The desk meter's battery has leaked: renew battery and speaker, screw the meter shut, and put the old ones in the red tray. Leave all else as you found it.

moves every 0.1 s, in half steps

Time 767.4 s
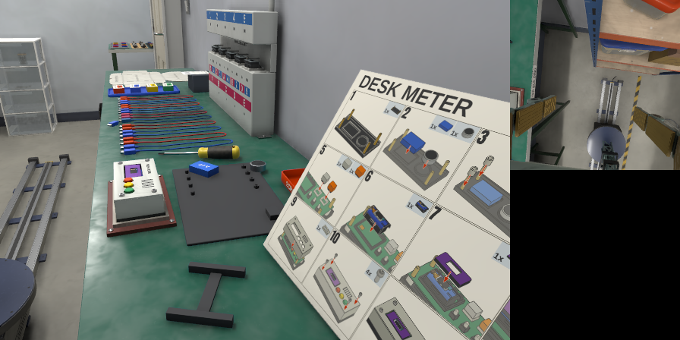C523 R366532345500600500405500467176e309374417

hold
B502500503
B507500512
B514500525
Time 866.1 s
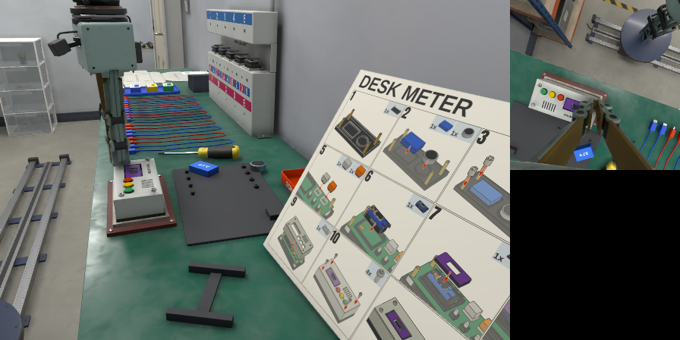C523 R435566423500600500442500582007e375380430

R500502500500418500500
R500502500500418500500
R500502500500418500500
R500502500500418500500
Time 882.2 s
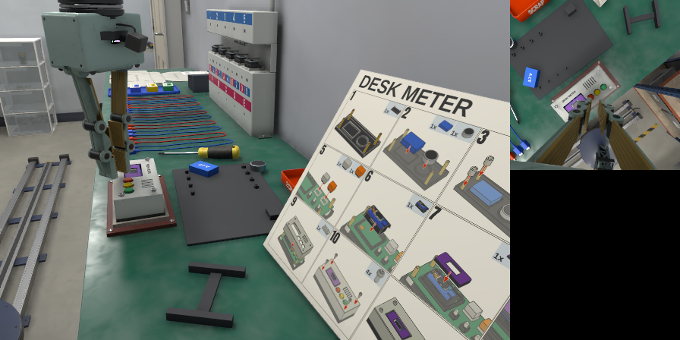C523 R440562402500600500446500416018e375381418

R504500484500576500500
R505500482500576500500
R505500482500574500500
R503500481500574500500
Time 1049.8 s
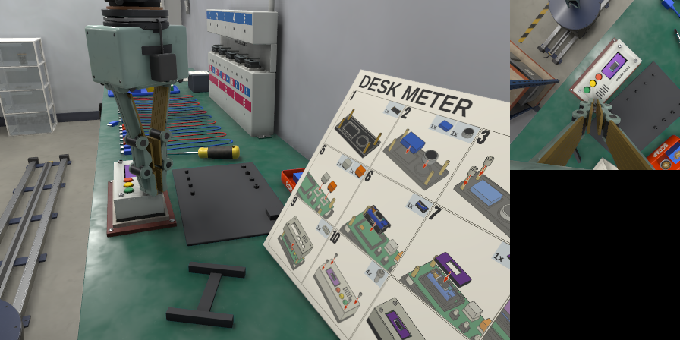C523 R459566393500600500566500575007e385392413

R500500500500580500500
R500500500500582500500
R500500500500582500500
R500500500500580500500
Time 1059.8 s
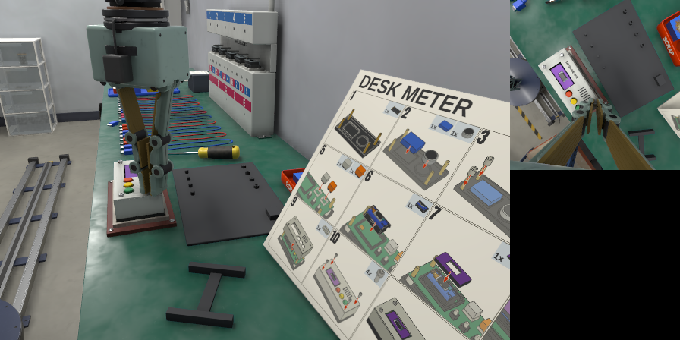C523 R459566393500600500590500456008e385392413

R500500500500580500500
R500500500500580500500
R500500500500580500500
R500500500500580500500
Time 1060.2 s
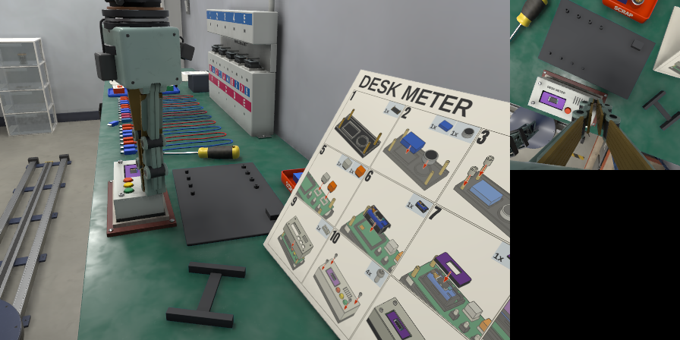C523 R459566393500600500547500412008e385392413

R500500500500580500500
R500500500500580500500
R500500500500580500500
R500500500500580500500
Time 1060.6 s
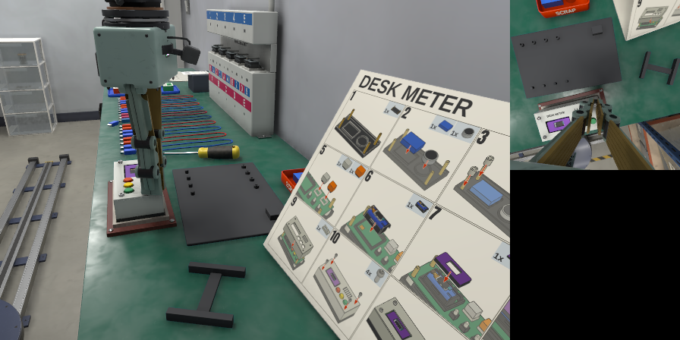C523 R459566393500600500487500401008e385392413

R500500500500580500500
R500500500500580500500
R500500500500580500500
R500500500500580500500
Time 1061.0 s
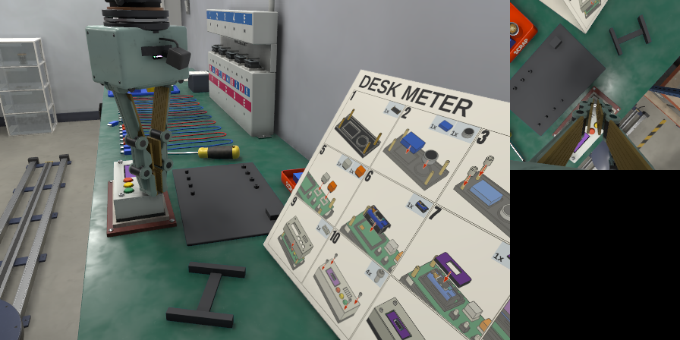C523 R459566393500600500432500427008e385392413

R500500500500580500500
R500500500500580500500
R500500500500580500500
R500500500500582500500
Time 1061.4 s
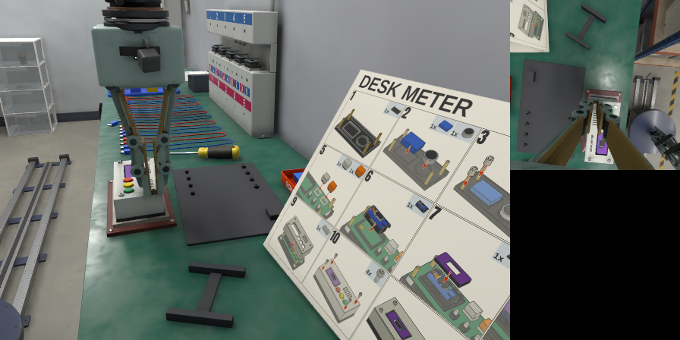C523 R459566393500600500402500480008e385392413

R500500500500582500500
R499500502500580500500
R499500502500580500500
R500500500500580500500
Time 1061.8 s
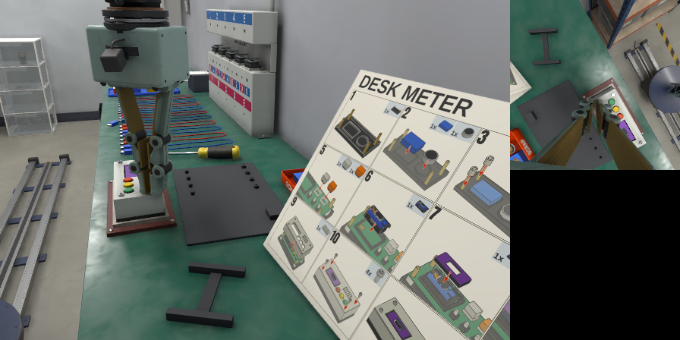C523 R459566393500600500409500541008e385392413

R500500500500580500500
R500500500500580500500
R500500500500580500500
R500500500500580500500
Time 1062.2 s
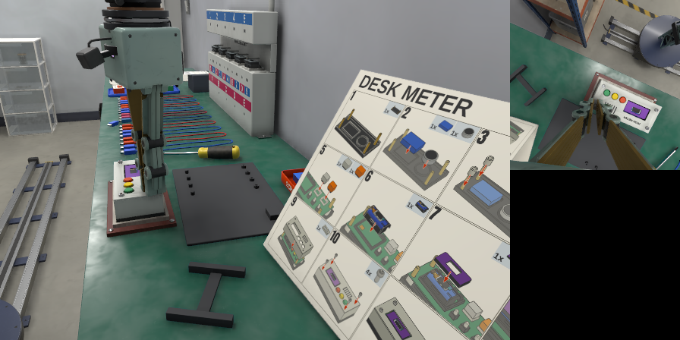C523 R459567393500600500449500586008e385392413

R500500500500580500500
R500500500500580500500
R500500500500572500500
R500500500500542500500
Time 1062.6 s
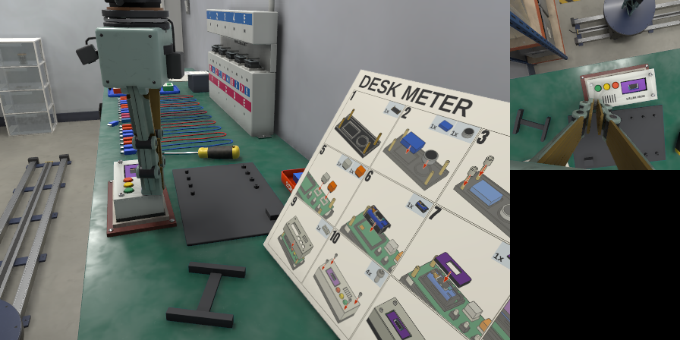C523 R459567393500600500502500600008e385392412

R500500500500514500500
hold
hold
R500500500500498500510
hold
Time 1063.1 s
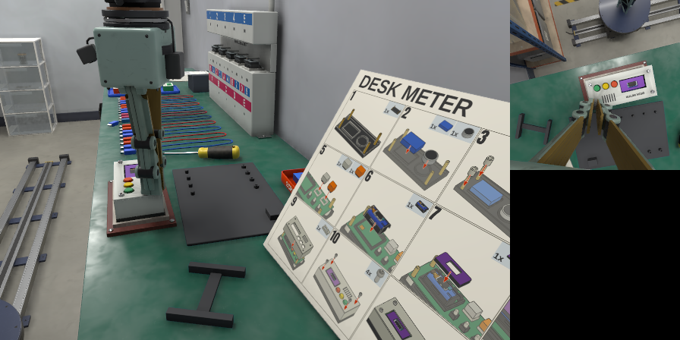C523 R459567393500600500504500600008e385392412

hold
hold
R500502500500492500500
R500500500500464500500
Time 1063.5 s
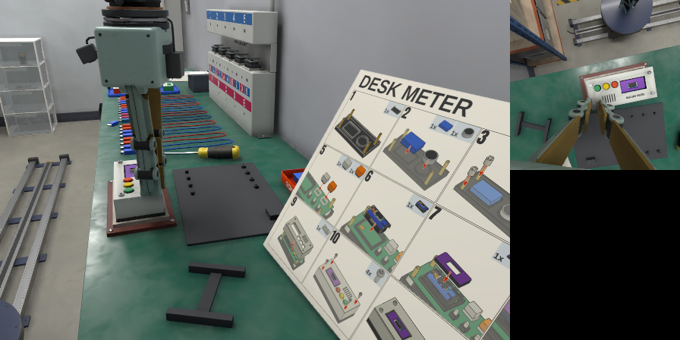C523 R459566393500600500498500600018e385392412

R500500500500434500500
R500500500500422500500
R500500500500420500500
R500500500500420500500
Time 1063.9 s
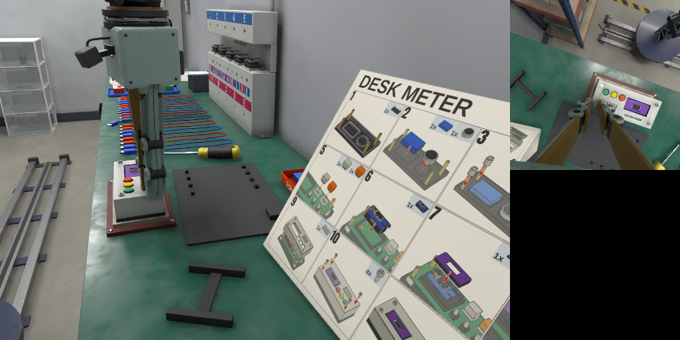C523 R459566393500600500443500582018e385392413

R500500500500420500500
R500500500500422500500
R500500500500422500500
R500500500500420500500
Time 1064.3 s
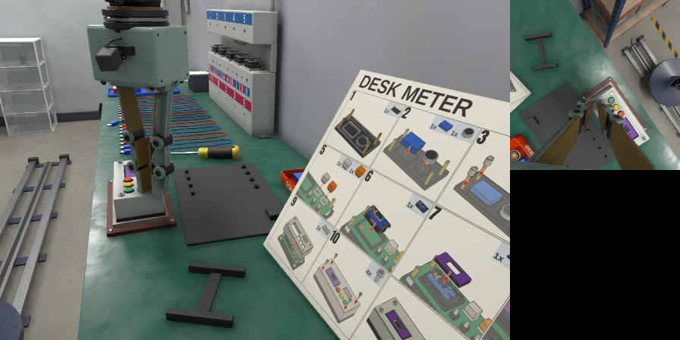C523 R459566393500600500406500534018e385392413

R500500500500420500500
R500500500500420500500
R500500500500422500500
R500500500500422500500
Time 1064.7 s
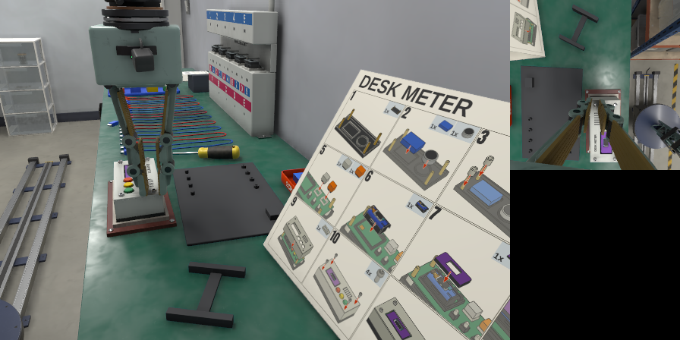C523 R459566393500600500403500474018e385392413

R500500500500420500500
R500502500500420500500
R500502500500422500500
R500502500500422500500
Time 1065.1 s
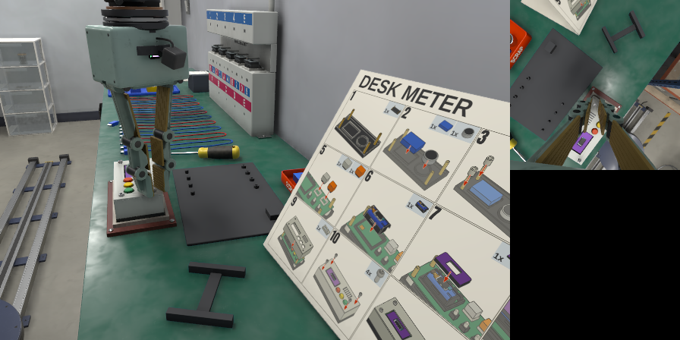C523 R459566393500600500436500423018e385392413

R500502500500420500500
R500502500500420500500
R501502498500422500500
R501502498500422500500
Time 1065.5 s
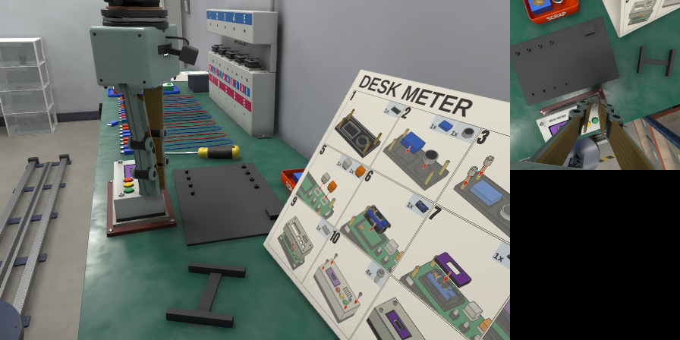C523 R459566393500600500491500400018e385392413

R501502498500420500500
R500502500500420500500
R500502500500422500500
R500502500500422500500
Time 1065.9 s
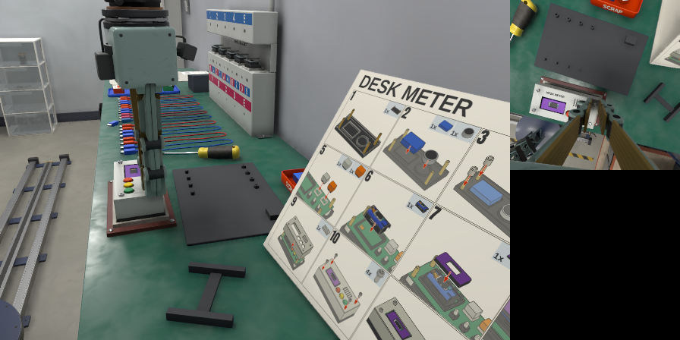C523 R459566393500600500550500413018e385392412

R500502500500420500500
R498502499498420499500
R498502499498420499500
R499502502500420500500
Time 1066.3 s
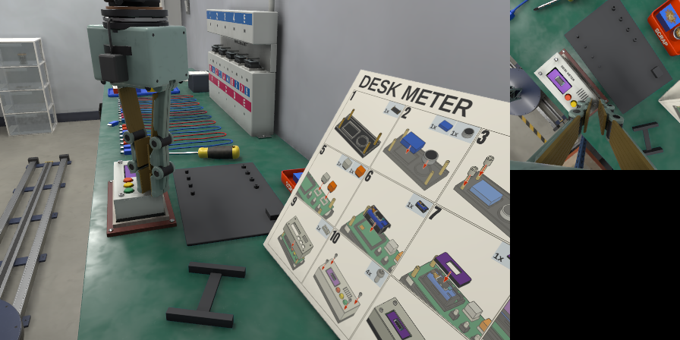C523 R459566393500600500591500458018e385392413

R500502500500436500500
R500502500500468500500
hold
hold
R500502500500502500491
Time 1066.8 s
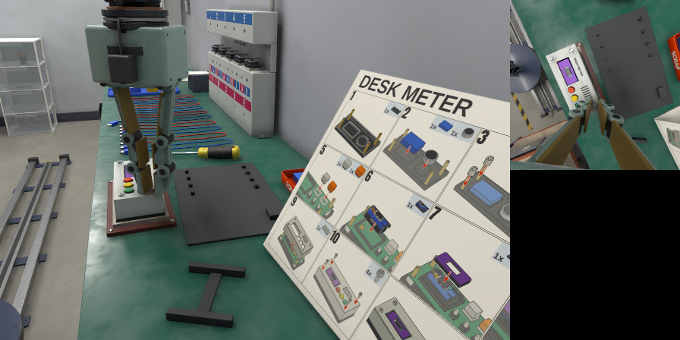C523 R459566393500600500598500480018e385392413

R501502498500502500491
R501502498500502500491
R500502500500502500485
hold
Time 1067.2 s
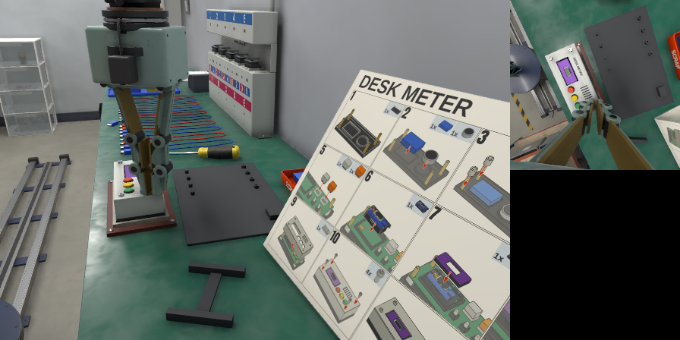C523 R459567393500600500598500479008e385392412

hold
hold
hold
R500500500500534500500
R500500500500568500500
